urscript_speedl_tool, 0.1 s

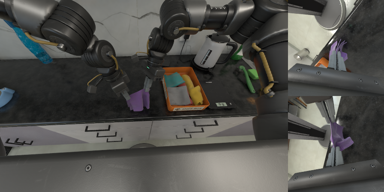R 11 368 290, -24 91 -35, -50 19 84, 2. L -77 367 243, 27 96 -8, -45 20 87, 3. Base. Head -3 56. Camera 521, 0 83 56, 100 0 0

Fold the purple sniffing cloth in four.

speedl(in_tool([0.022, -0.096, 0.037, 0.04, 0.08, 0.50]), a=5) # right
rq_move(254) # right
speedl(in_tool([0.032, -0.058, 0.011, 0.31, 0.03, 0.41]), a=5) # left
rq_move(253) # left
set_base([0.000, 0.000, 0.00])
set_head([0.00, 0.00])
